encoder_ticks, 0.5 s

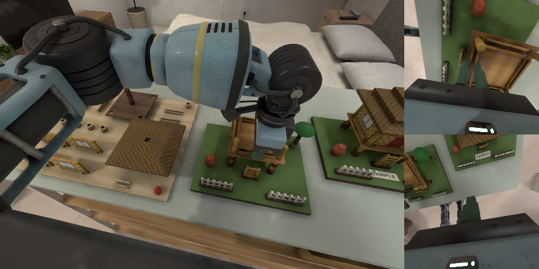R joints 14 130 27 111 129 -84 34, 421 -351 279, 0 -1 -100, -1 -100 1, 0. L joints 124 2 -94 88 -84 86 -6, 457 -69 100, 0 0 -100, 100 -1 0, 14. Torso joints 383. Base. Head 12 51. Camera 197 15 460, 61 13 -78, 20 -98 0
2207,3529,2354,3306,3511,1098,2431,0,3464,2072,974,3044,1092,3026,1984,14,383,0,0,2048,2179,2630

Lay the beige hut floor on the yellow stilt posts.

2207,3529,2354,3306,3511,1098,2431,0,3452,2072,965,3046,1079,3015,1986,0,383,0,0,2048,2179,2630
